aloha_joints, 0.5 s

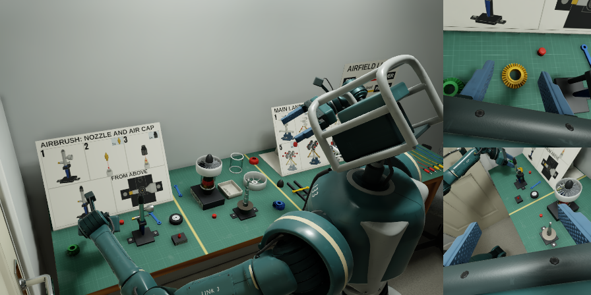R joints 66 58 -11 139 -76 86 26, 326 -150 396, 49 67 -56, 80 -60 -3, 110. L joints 47 39 -32 65 -107 59 -34, 664 316 67, 59 -41 -70, -57 -82 0, 63. Torso joints 385. Base. Camera -144 720 885, 56 -65 -51, -73 -68 7
[0.823, 0.680, -0.550, 1.129, -1.866, 1.023, -0.596, 0.58, 1.154, 1.016, -0.192, 2.420, -1.326, 1.498, 0.462, 1.00, 0.385, 0.000, 0.000, 0.000]

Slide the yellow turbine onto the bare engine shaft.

[0.813, 0.601, -0.572, 0.989, -1.862, 0.935, -0.698, 0.58, 1.155, 1.016, -0.193, 2.420, -1.326, 1.498, 0.463, 1.00, 0.385, 0.000, 0.000, 0.000]
